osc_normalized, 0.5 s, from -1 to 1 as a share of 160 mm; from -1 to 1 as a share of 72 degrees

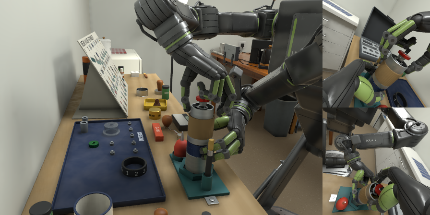R 519 24 166, -1 0 -100, -73 69 1, 55, tips 15 12 125, 24 82 126, 6 82 125, -10 41 66, -21 39 60. L 519 25 75, 90 -23 -37, -24 -97 1, 47, tips 15 -16 124, 24 -78 125, 6 -78 125, -10 -43 56, -22 -42 50. Base. Camera 859 405 350, -49 -80 -35, -86 51 3

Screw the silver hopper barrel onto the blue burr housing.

[0.000, 0.001, -0.003, 0.002, 0.000, 0.015, -0.13, 0.000, 0.000, 0.000, 0.000, 0.000, 0.000, 0.000, 0.000, 0.000, 0.000, 0.000, 0.000, 0.000, 0.000, 0.000, -0.001, -0.001, 0.000, 0.000, 0.000, 0.000, 0.32, 0.000, 0.000, 0.000, 0.000, 0.000, 0.000, 0.000, 0.000, 0.000, 0.000, 0.000, 0.000, 0.000, 0.000, 0.000, 0.000, 0.000, 0.000]
